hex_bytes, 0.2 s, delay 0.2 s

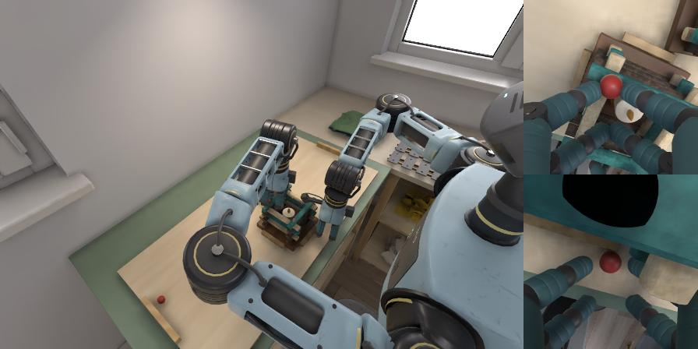R 192 645 440, 0 100 0, 36 0 93, 26, tips 19 -21 131, 19 21 131, -19 20 131, -19 -20 131. L 35 544 466, 0 100 0, 29 0 96, 11, tips 19 14 130, 19 -14 131, -19 -7 128, -19 5 128. Base. Camera 681, 0 69 73, 100 1 0

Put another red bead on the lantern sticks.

7F88007FE800800800C2C800800800800800800800800800800800800800800800800800800FFF800800800800800800800800800800800800800800800
